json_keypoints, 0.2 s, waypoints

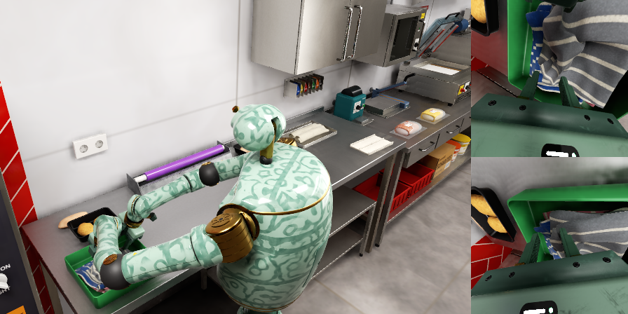R 566 34 77, 44 8 -89, -87 29 -41, 41. L 578 150 79, 40 -8 -91, -86 32 -40, 40. Base. Camera -271 948 1105, 33 -81 -48, -92 -39 3
{"right": {"points": [512.6, 24.5, 184.4, 592.1, 24.9, 89.6, 539.6, 42.8, 65.0]}, "left": {"points": [530.6, 159.8, 188.3, 552.2, 159.6, 66.5, 604.1, 140.3, 90.7]}, "base": [0.0, 0.0, 0.000]}

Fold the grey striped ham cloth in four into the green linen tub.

{"right": {"points": [512.4, 24.2, 187.7, 591.7, 25.0, 92.7, 539.2, 42.9, 68.3]}, "left": {"points": [530.6, 160.2, 191.2, 551.8, 159.7, 69.2, 603.8, 140.5, 93.3]}, "base": [-0.1, 0.0, 0.000]}
